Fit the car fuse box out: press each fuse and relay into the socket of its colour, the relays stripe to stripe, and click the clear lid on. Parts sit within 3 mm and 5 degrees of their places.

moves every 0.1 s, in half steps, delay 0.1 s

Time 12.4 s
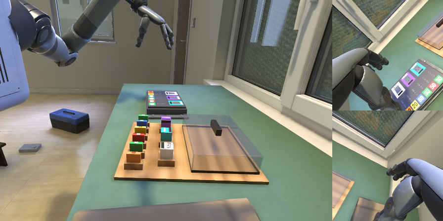C522 R515487316499600500599501487096t517487622i529606624m506607625r482607621e463465237 L487509443500600500401500513096t517513622i529394623m506393625r482393621e398521448

hold
R500498500
R500496500
R500492500e500492500 Le496496498
R500488500e500488500 Le494494497
R498486500e500484500 Le491494495
R498484500e500482500 Le491492493
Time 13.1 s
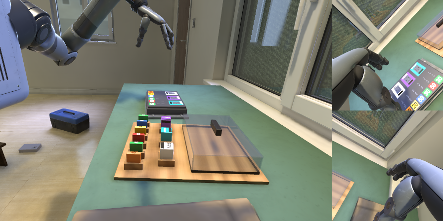C522 R515485316499600500599501487096t517487622i529606624m506607625r482607621e463463237 L487509443500600500401500513096t517513622i529394623m506393625r482393621e397520447

R500480500e500480500 L500502500e489490493
R500476500e500476500 Le487488493
R500472500e500472500 Le487486491
R500470498e500470498 L500500498e487484489
R500468498e500468498 Le485482490
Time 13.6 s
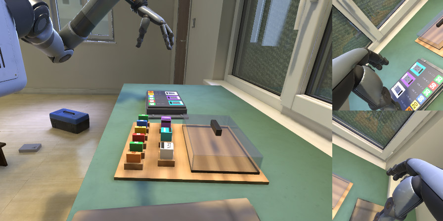C522 R515478316499600500599501487096t517487622i529606624m506607625r482607621e463456237 L487509443500600500401500513096t517513622i529394623m506393625r482393621e394516445

R500466500e500466500 Le485480490
R500464500e500462500 Le484478488
R500460500e500460500 Le482476488
R500458500e500460500 Le482476486
R500458500e500460500 Le482474486
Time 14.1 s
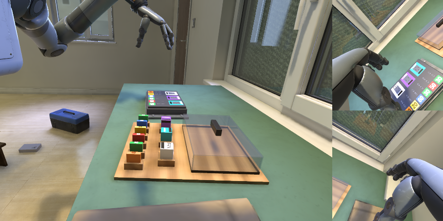C522 R515468316499600500599501487096t517487622i529606624m506607625r482607621e463445237 L487510443500600500401500513096t517513622i529394623m506393625r482393621e389510441

R500458500e500458500 Le482472486
R500456500e500458500 L500500498e484472486
R498456500e500456500 Le484472486
R500456500e500456500 Le484470486
R500454500e500456500 L498498500e484468486
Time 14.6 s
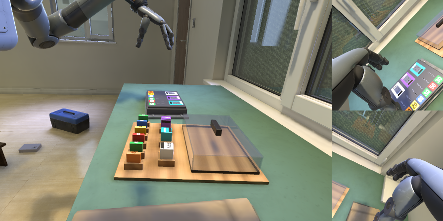C522 R515456316499600500599501487096t517487622i529606624m506607625r482607621e463433238 L487510443500600500401500512096t517513622i529394623m506393625r482393621e385502438

R500454500e500456500 Le484468486
R500456498e500456500 Le486468488
R500458498e498458500 L500500500e486468488
R500458500e500458500 Le488468487
R500460500e500458500 Le488468487
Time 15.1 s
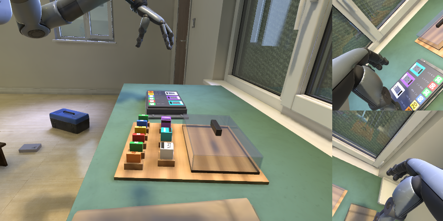C522 R515444316499600500599501487096t517487622i529606624m506607625r482607621e463421238 L487510443500600500401500513096t517513622i529394623m506393625r482393621e381493434

R500462500e500460500 Le490468487
R500464500e500462498 L500498498500500498500e491468489
R498464500e500464500 Le491470489
R498466500e500466498 Le495472491
R500470500e500468500 Le497474492
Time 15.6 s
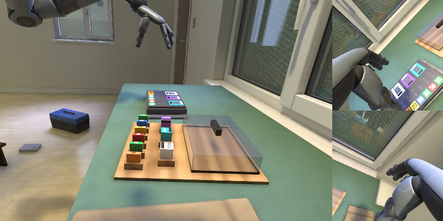C522 R515433316499600500599501487096t517487622i529606624m506607625r482607621e463410237 L487509443500600500401500512096t517513622i529394623m506393625r482393621e379484431

R500474500e500472500 Le497478492
R500476500e500476500 L500498500e497482494
R500478498e500480500 Le500484496
R500482498e500484500 Le500486496
R500486500e500486500 Le500488496
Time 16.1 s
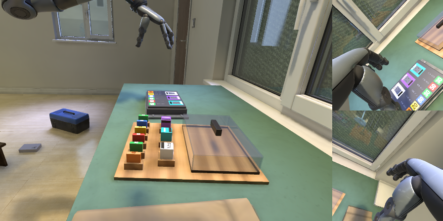C522 R515427316499600500599501487096t517487622i529606624m506607625r482607621e463404237 L487509443500600500401500512096t517513622i529394623m506393625r482393621e378479429

R500490500e500490500
R500494500e500494500
R500496500
hold
hold
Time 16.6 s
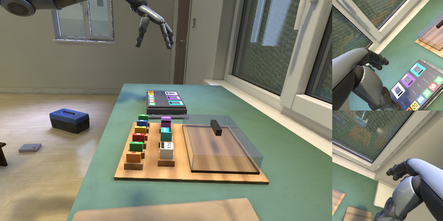C522 R515425316499600500599501487096t517487622i529606624m506607625r482607621e463403237 L487509443500600500401500512096t517513622i529394623m506393625r482393621e378478429

hold
Lr501506501
Lr503532498
Lr505561475
Lr504555450
Lr502529454
hold
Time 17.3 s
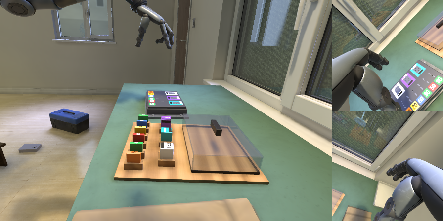C522 R515425316499600500599501487096t517487622i529606624m506607625r482607621e463403237 L487509443500600500401500512096t517513622i529394623m506393625r487459584e378478429

Lr500501493
Lr500500495
L502502486500508500500t500495501i500504501m500505500
L507510457500520500500t500490502i499510501m500511500
L510516434500530500500t500486502i499512501m500512500
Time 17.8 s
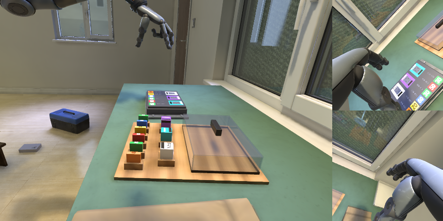C522 R515425316499600500599501487096t517487622i529606624m506607625r482607621e463403237 L488510440500600500401500517096t517511622i529397624m506396625r487460567e379478429

L511518426500534500500t500489501i499512500m500512500
L511518422500536500500t500493500i499511500m500512500
L511520422500538500500i499511500m500512500
L511520424498536500500t500496498i499511500m500512500
L511518424498536500500t500491500i499510500m500510500
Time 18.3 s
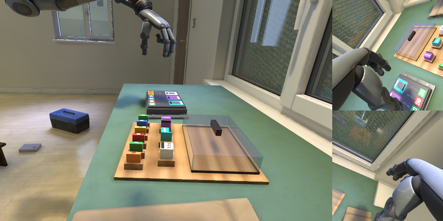C522 R515425316499600500599501487096t517487622i529606624m506607625r482607621e463403237 L491516420500600501413500549063t517497624i527417625m506416625r487460567e384478432

L511518424500536500500t500489500i500505500m500505500
L511520424500536500500t500489500i500503500m500503500
L511520422498536498500t500490499i499507499m500506499r500500499
L511518422498536498500t500501500i500501500m500501500r500499500
L511520424500536500500t500499500
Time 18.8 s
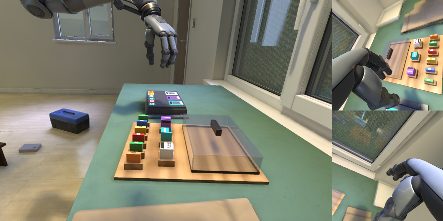C522 R515425316499600500599501487096t517487622i529606624m506607625r482607621e463403237 L495521398500600500435500576038t517482623i526428624m506427624r487460566e396480436

L511520424500536500500
L511520424500536500500
L511520424500536500500r500501500
L511522424500536500500
L511522426498536500500
